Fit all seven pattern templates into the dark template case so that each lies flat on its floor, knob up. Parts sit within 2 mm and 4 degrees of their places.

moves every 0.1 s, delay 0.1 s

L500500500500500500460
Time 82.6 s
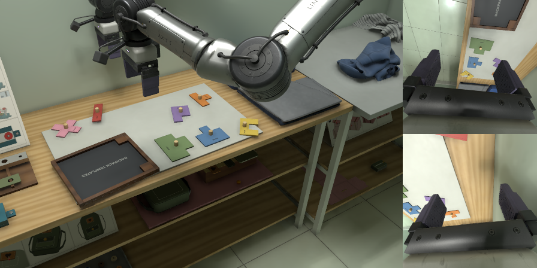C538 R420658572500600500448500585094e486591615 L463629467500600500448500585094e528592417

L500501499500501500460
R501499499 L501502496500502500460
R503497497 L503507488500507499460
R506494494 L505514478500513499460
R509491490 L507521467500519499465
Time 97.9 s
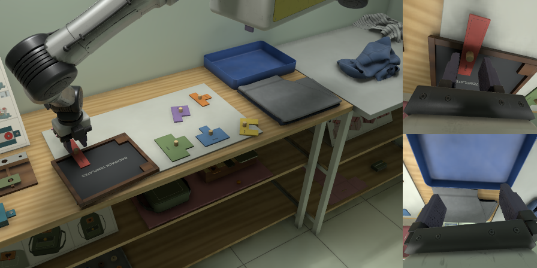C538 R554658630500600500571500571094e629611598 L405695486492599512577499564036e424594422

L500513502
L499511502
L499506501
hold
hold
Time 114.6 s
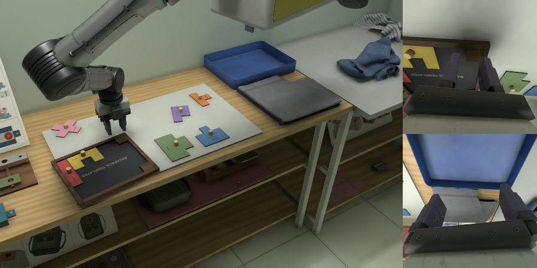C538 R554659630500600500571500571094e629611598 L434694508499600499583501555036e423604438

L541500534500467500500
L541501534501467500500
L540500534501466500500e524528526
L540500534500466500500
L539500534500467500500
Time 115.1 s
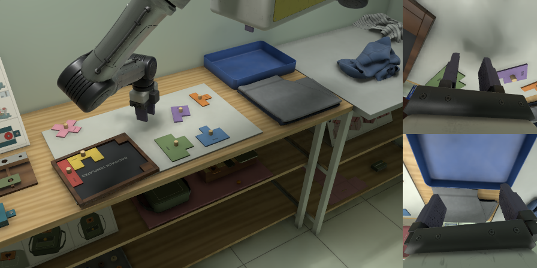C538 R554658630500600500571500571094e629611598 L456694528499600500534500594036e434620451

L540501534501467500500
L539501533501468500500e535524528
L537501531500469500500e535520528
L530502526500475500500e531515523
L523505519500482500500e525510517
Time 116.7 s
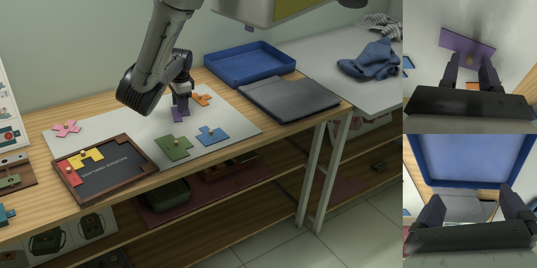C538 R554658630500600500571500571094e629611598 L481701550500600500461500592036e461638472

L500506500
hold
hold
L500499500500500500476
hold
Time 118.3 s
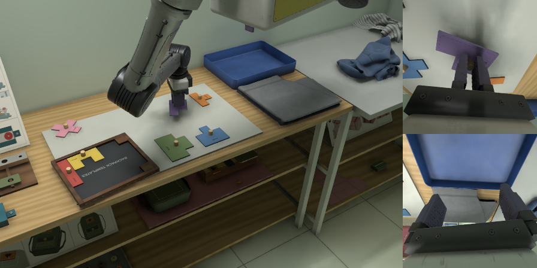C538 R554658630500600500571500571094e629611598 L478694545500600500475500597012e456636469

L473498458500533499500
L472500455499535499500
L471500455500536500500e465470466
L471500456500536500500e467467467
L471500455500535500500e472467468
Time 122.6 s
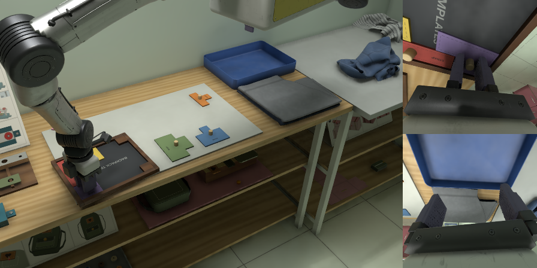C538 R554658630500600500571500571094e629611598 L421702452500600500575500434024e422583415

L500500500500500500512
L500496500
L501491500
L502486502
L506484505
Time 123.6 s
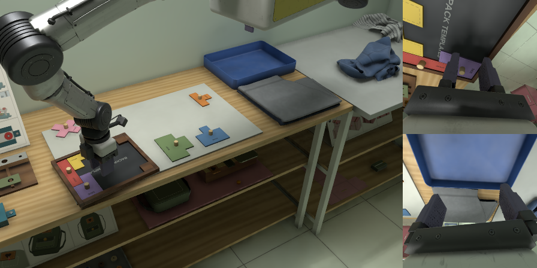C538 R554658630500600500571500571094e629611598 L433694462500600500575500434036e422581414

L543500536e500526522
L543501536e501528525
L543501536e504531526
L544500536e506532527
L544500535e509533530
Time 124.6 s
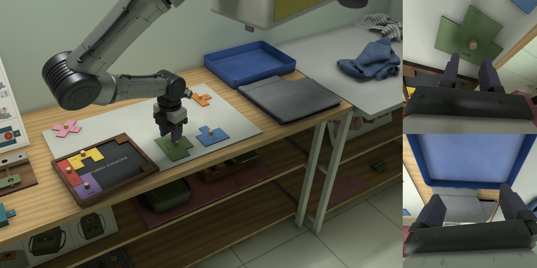C538 R554658630500600500571500571094e629611598 L478695500500600500575500434036e429613443

L505507504
L500505501
L500504500
L500502500
hold
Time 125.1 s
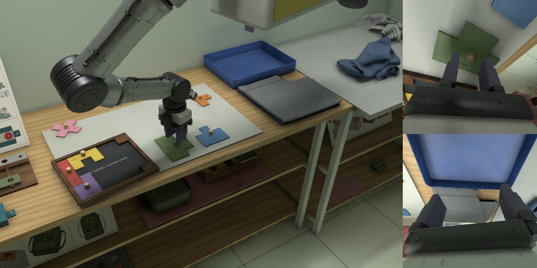C538 R554658630500600500571500571094e629611598 L480698502500600500575500434036e431617446

hold
L500507500
L500514500500500500488
L500515499
L500512499
L500507500
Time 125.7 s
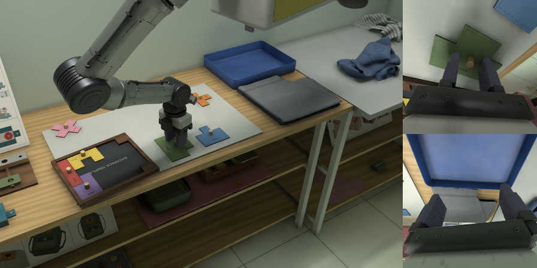C538 R554658630500600500571500571094e629611598 L480703502500600500575500434034e433619447

hold
hold
L500499500500500500476
hold
hold
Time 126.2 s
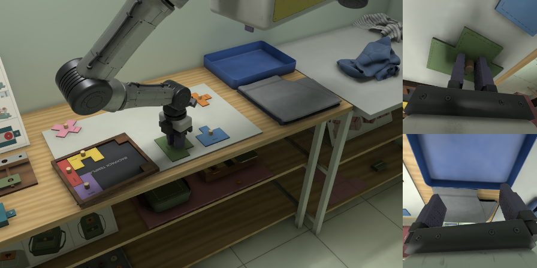C538 R554658630500600500571500571094e629611598 L480704502500600500575500434016e434619447

hold
hold
hold
L500495500
L499489500
L497482499500498500500
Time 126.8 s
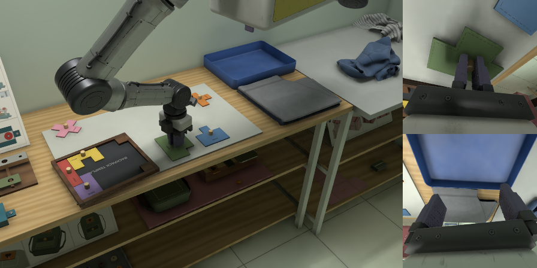C538 R554658630500600500571500571094e629611598 L480703502500600500575500434012e433619447

L496479496500495500500
L489481490500487500500
L482486485500478500500e492484477
L474493479500471500500
L469498476500466500500
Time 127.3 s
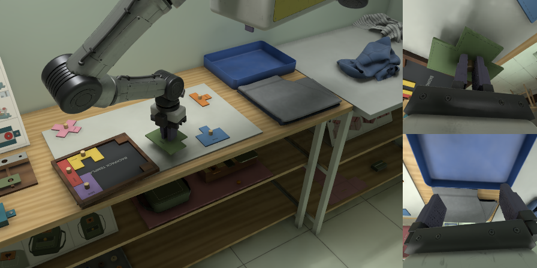C538 R554658630500600500571500571094e629611598 L474693497500600500590500456012e430613439

L467500474500463500500
L467500474500462500500
L467500474500463500500
L467500474500463500500
L466500474500463500500
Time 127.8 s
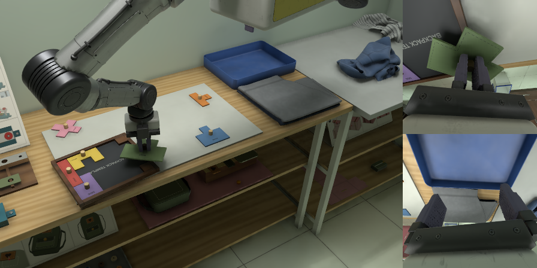C538 R554658630500600500571500571094e629611598 L456693482500600500597500524012e429602422

L467500474500463500500
L470501477500466500500
L475501480500471500500e497484490
L482503486500480500500
L489504492500488500500
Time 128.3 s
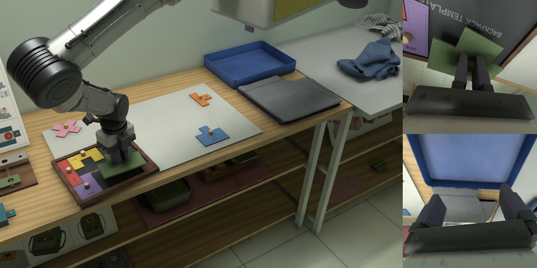C538 R554659630500600500571500571094e629611598 L440694470501600500565500576012e429592412

L497506497
L500506499
L500505500
L500504500
hold
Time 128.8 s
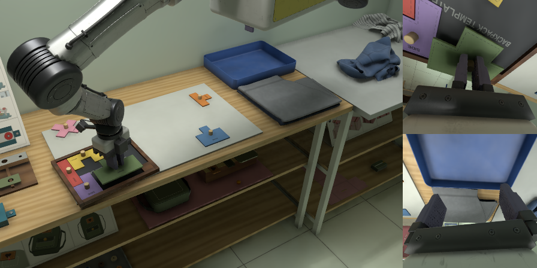C538 R554658630500600500571500571094e629611598 L438697468501600500559499581012e429592411

hold
hold
L499502500500499500500
L499505500
L500507501
L500508500
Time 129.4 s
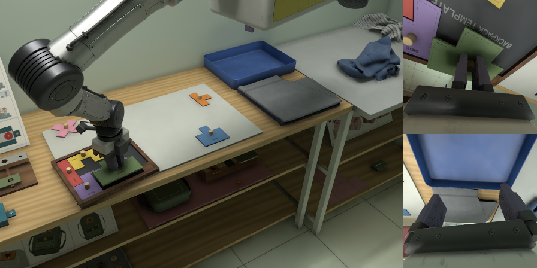C538 R554658630500600500571500571094e629611598 L438698468501600500558499581012e429593412

L500508500
L501508500
L501506499
L501504499
L500502499
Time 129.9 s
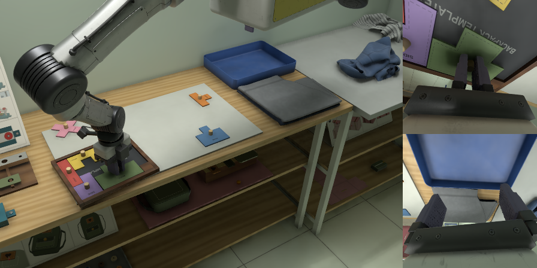C538 R554658630500600500571500571094e629611598 L439702468501600500559499581012e430596413

L500502500
L500501500
hold
hold
L500501500500500500512
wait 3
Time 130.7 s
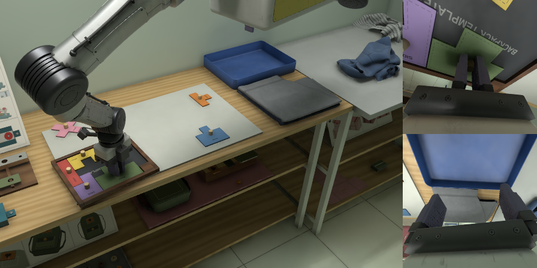C538 R554658630500600500571500571094e629611598 L439703468501600500559500581012e431596413

hold
hold
L500497500500500500512
L500493500
L500488501
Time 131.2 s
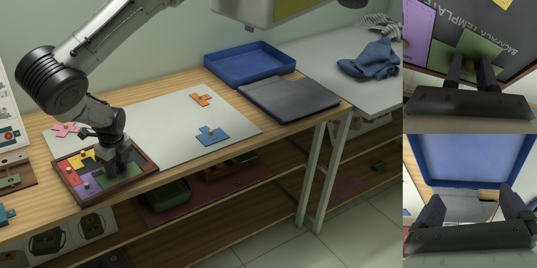C538 R554658630500600500571500571094e629611598 L439703468501600500559500581033e431596413

L502483504
L506482511500498500500
L512486521500497500500
L519492532500496500500
L524497540500494500500
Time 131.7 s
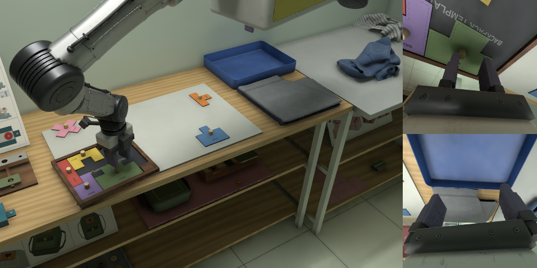C538 R554659630500600500571500571094e629611598 L441695473501600500557500582036e430594413

L527499544500493500500
L527500545500493500500e508532530
L527500546500494500500e509532533
L527500546500494500500e512532534
L527500545500493500500e514531535
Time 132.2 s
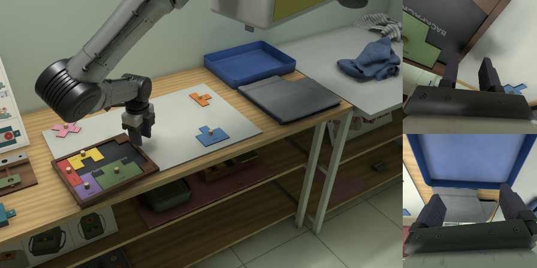C538 R554658630500600500571500571094e629611598 L455694497501600500546500589036e433611427

L527500545500493500500e516529537
L527500546500493500500e518527539
L527500546500494500500e519524541
L527500545500494500500e520522541
L528500545500493500500e522520542
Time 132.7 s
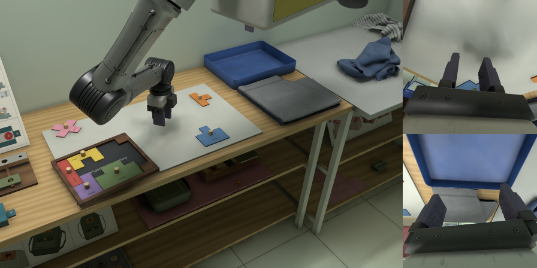C538 R554658630500600500571500571094e629611598 L469694522501600500535500594036e442626448

L527500545501493500500e524517542
L527500546501494500500e525513543
L527500546500494500500e526511544
L527499545500493500500e527508544
L527499545500493501500e528505543
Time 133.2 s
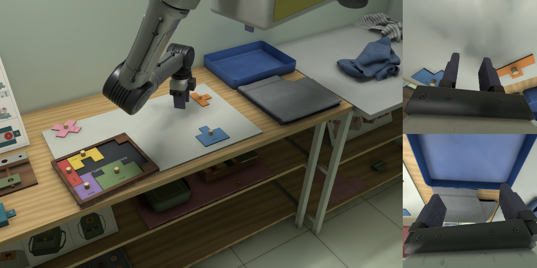C538 R554658630500600500571500571094e629611598 L484694548501600500523500597036e455635472

L526500544500494501500e529501542
L523502538500495500500e526499537
L518504530501496500500e521497528
L511506518501497500500e514498518
L506507509
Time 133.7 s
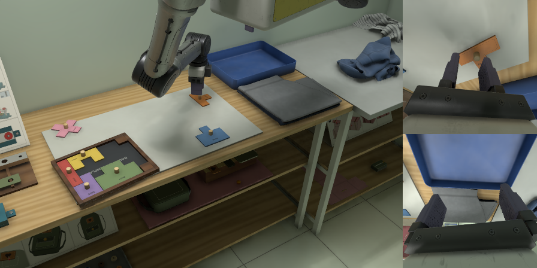C538 R554658630500600500571500571094e629611598 L497695570500600500512500599036e469636494

L502506503
L500505500
hold
hold
L500501500
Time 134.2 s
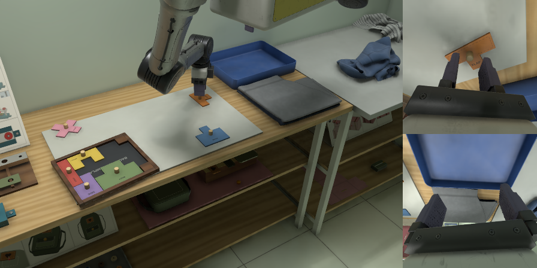C538 R554658630500600500571500571094e629611598 L498698572500600500510500599036e472636496

hold
L500500500
L499503500
L499509500
L500512500500500500488
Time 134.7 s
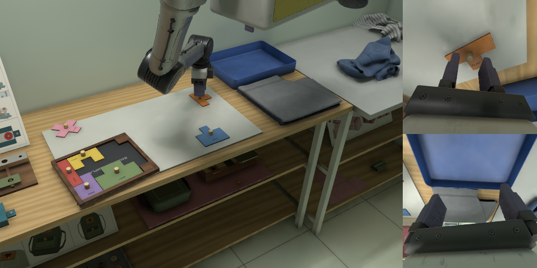C538 R554658630500600500571500571094e629611598 L498699572500600500510500599036e472636496

L501512500
L500508500
L500504500
hold
hold
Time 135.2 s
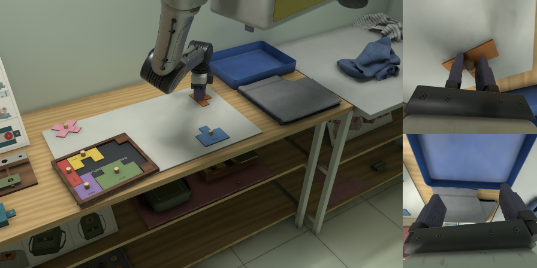C538 R554658630500600500571500571094e629611598 L498704572500600500510500599024e473636497

L500499500500500500476
hold
hold
hold
hold
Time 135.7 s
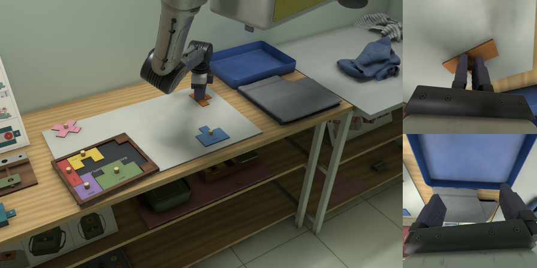C538 R554658630500600500571500571094e629611598 L498703572500600500510500599012e473636497

hold
L500495500
L500489500
L499483498500502500500
L497479495500505500500
L492481488500513500500
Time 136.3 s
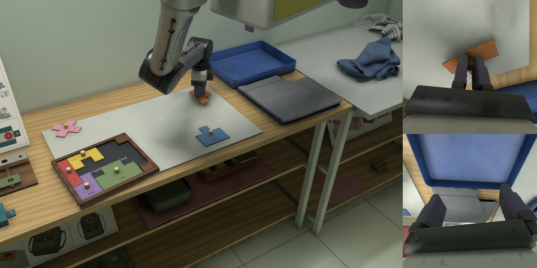C538 R554658630500600500571500571094e629611598 L498699572500600500512500599012e472636496

L488487480499521500500e472496485
L483493471499529500500e465493481
L480498467500535500500e462491476
L479501465500537500500e463489475
L479501464499537500500e464487476
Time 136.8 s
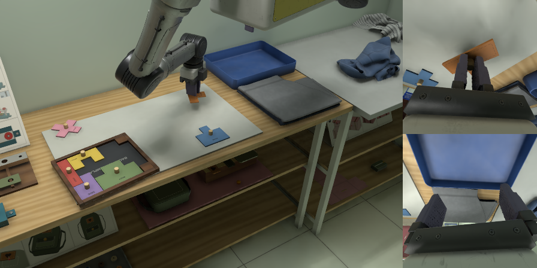C538 R554658630500600500571500571094e629611598 L491693560500600501553500585012e456633486

L478500464499537499500e464484476
L478500464500537499500e466482476
L478500465500537500500e468480477
L479500464500538500500e470479479
L479500465499537500500e472478479
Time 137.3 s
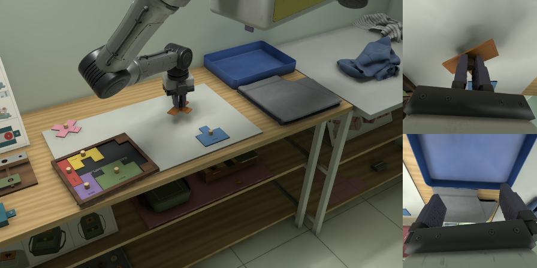C538 R554658630500600500571500571094e629611598 L479693539500600500596500529012e438624473

L479500465499537500500e475477479
L479500465500538500500e476475479
L479500464500538500500
L478500464500537500500
L478500464500537500500
